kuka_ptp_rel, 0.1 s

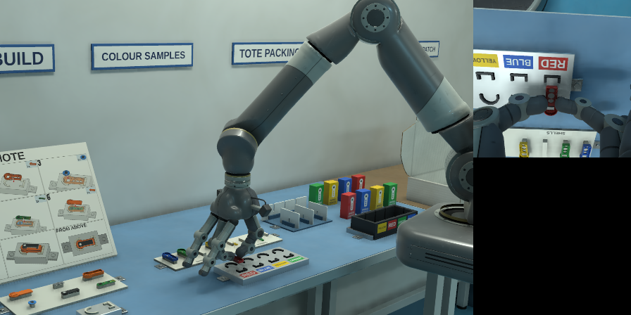R joints -22 31 8 110 -18 46 -57, 512 245 42, 1 0 -100, 19 98 0, 9, tips 0 -18 158, 30 116 164, 0 14 160, -30 115 164. Torso joints 702. Camera -378 1419 605, 59 -78 -21, -79 -61 3

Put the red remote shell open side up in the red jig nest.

PTP_REL {A1 -0.10, A2 0.05, A3 0.01, A4 0.08, A5 0.00, A6 -0.16, A7 0.19}
GRIP(5.4)
